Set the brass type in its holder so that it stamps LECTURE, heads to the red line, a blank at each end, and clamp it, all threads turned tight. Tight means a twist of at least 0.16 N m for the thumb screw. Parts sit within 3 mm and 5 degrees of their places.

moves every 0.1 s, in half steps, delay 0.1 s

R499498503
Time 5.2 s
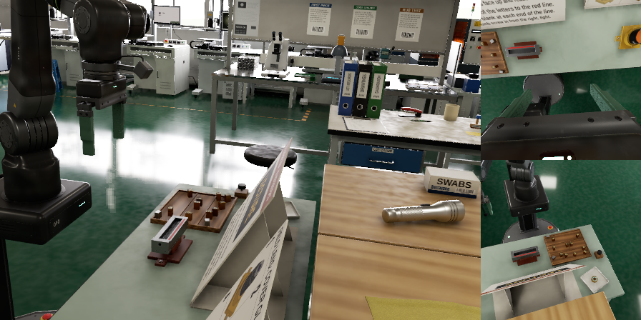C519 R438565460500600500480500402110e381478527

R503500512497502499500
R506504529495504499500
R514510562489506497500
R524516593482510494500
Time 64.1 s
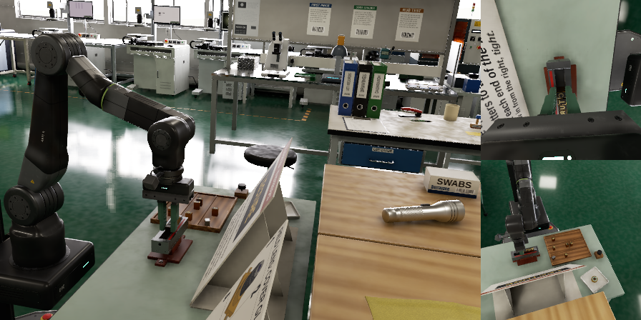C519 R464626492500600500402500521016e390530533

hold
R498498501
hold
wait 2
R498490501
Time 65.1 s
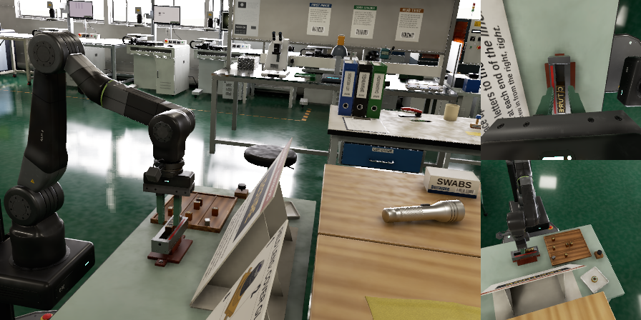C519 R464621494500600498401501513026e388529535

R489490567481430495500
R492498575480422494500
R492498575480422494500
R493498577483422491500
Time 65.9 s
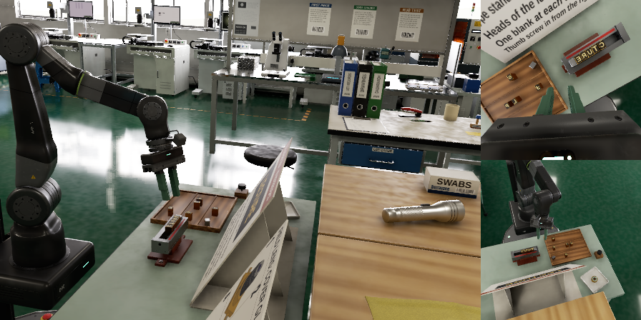C519 R462619526526595485444502417026e364526543

R496510579492424484500
R497532565494440487500
R499554545497460490500
R499552522499480494500
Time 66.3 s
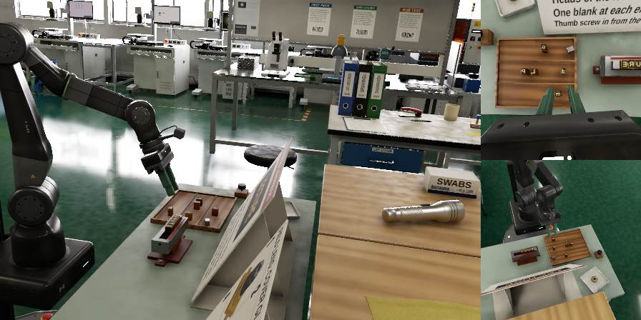C519 R461624541541591496491500400026e356526541

R499536505
R498518501
hold
hold
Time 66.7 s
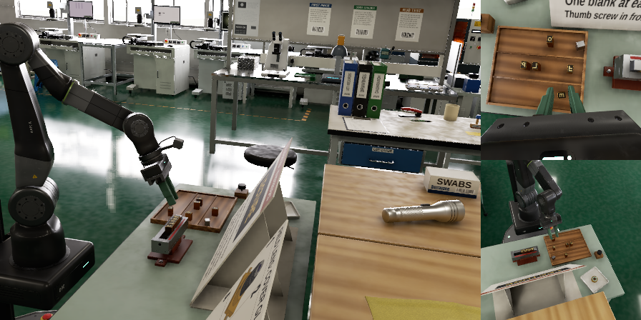C519 R461630543543590498497500400026e359526542

hold
hold
hold
R502500499
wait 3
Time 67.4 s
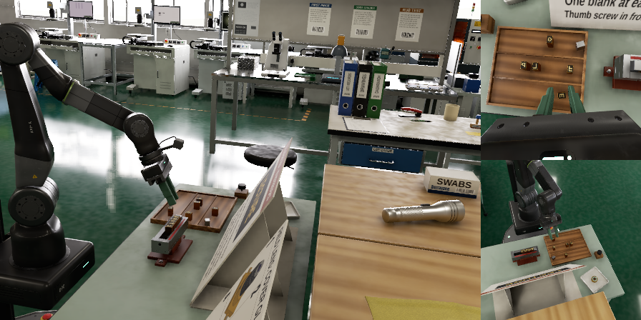C519 R461630543543590498496500400026e360526542

R497514499
R496526500501498502500
R497530499
R499524498
R500514500
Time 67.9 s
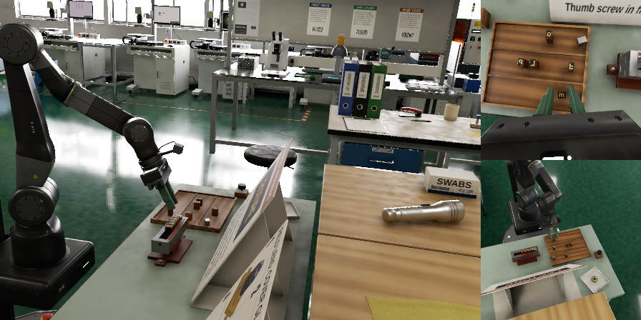C519 R460635543542591499497500400026e363526543

hold
hold
R499500498500500500486
hold
hold
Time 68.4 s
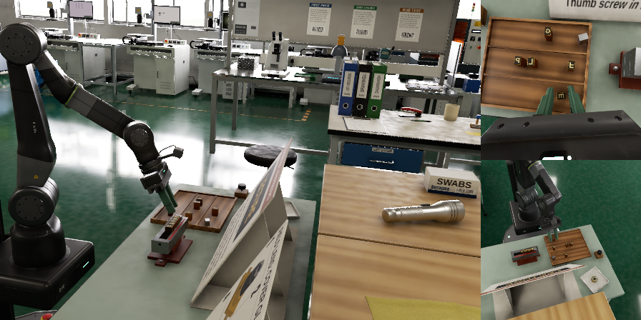C519 R460636543542591499497500400026e364526543

hold
hold
hold
R500484500500500500496
R500464500
